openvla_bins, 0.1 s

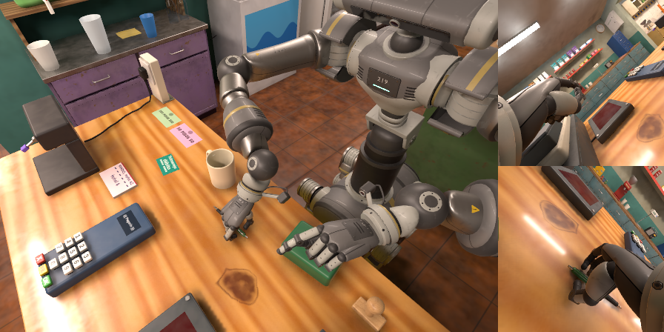R -23 174 730, 5 69 73, -74 51 -44, 13, tips 14 21 90, 14 58 92, 5 36 63, -8 34 56, -18 33 50. L 96 155 470, -57 70 43, 76 24 61, 0, tips 27 -66 79, 25 -92 102, 4 -34 54, -8 -32 50, -18 -32 46. Camera 1545, -5 -69 -72

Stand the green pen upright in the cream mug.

128 128 128 128 128 128 20 128 129 128 128 127 128 128 128 128 128 128 128 128 128 128 128 128 128 128 128 128 0 128 128 128 128 128 128 128 128 128 128 128 128 128 128 128
